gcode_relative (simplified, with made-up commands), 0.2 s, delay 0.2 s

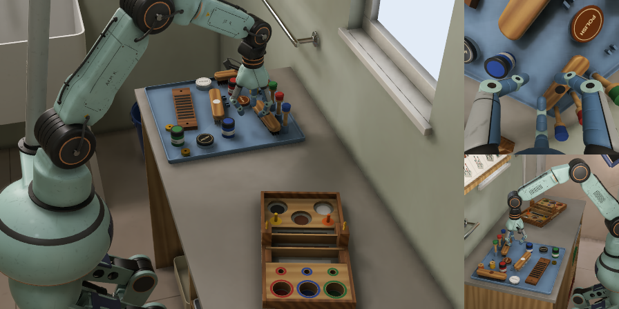R 495 149 69, 0 0 -100, 100 8 0, 48, tips 0 -32 147, 28 16 146, -27 16 147. Base. Camera -55 -1416 1189, 24 75 -61, 95 -30 0

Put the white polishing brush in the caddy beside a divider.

G91 G1 X-1.3 Y2.5 Z2.9 A0.0 B0.0 C-0.3 S52.1
M100 (thumb) 0.0 -5.0 0.0
M100 (index) 4.0 2.4 0.0
M100 (middle) -3.5 2.8 0.1
